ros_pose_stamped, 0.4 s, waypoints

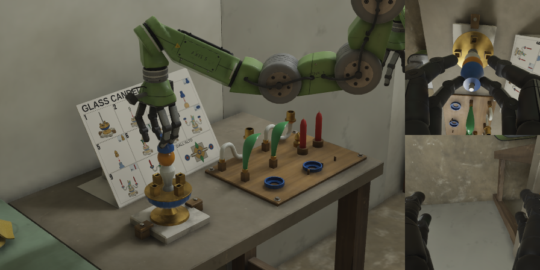R 390 -424 975, 0 0 -100, 6 100 0, 126, tips 18 -74 147, 18 74 147, -18 74 147, -18 -74 147. L 475 494 1029, -2 1 -100, 100 3 -2, 40, tips 18 28 147, 18 -28 147, -18 -19 149, -18 18 149. Base. Camera -709 1431 1692, 68 -62 -40, -68 -73 -3
right_pose: {position: {x: 0.3895, y: -0.4237, z: 0.9752}, orientation: {x: -0.028, y: -1.000, z: -0.001, w: 0.001}}
right_gripper: {position: 0.1261}
right_thumb: {thumb_x: 0.0184, thumb_y: -0.0738, thumb_z: 0.1467}
right_index: {index_x: 0.0184, index_y: 0.0737, index_z: 0.1467}
right_middle: {middle_x: -0.0184, middle_y: 0.0737, middle_z: 0.1467}
right_ring: {ring_x: -0.0184, ring_y: -0.0737, ring_z: 0.1467}
left_pose: {position: {x: 0.4749, y: 0.4939, z: 1.0288}, orientation: {x: -0.696, y: -0.718, z: 0.001, w: 0.011}}
left_gripper: {position: 0.0397}
left_thumb: {thumb_x: 0.0184, thumb_y: 0.0278, thumb_z: 0.1468}
left_index: {index_x: 0.0184, index_y: -0.0279, index_z: 0.1467}
left_middle: {middle_x: -0.0184, middle_y: -0.0191, middle_z: 0.1495}
left_ring: {ring_x: -0.0184, ring_y: 0.0184, ring_z: 0.1493}
base: {forward: 0.0000, left: 0.0000, turn_left: 0.000}

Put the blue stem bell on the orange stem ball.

right_pose: {position: {x: 0.3899, y: -0.4239, z: 0.9749}, orientation: {x: -0.024, y: -1.000, z: 0.000, w: 0.001}}
right_index: {index_x: 0.0184, index_y: 0.0736, index_z: 0.1467}
right_middle: {middle_x: -0.0184, middle_y: 0.0736, middle_z: 0.1467}
left_pose: {position: {x: 0.4744, y: 0.4939, z: 1.0290}, orientation: {x: -0.696, y: -0.718, z: 0.001, w: 0.011}}
left_gripper: {position: 0.0442}
left_thumb: {thumb_x: 0.0184, thumb_y: 0.0304, thumb_z: 0.1468}
left_index: {index_x: 0.0184, index_y: -0.0305, index_z: 0.1467}
left_middle: {middle_x: -0.0184, middle_y: -0.0214, middle_z: 0.1493}
left_ring: {ring_x: -0.0184, ring_y: 0.0209, ring_z: 0.1492}
base: {forward: 0.0001, left: -0.0001, turn_left: 0.000}
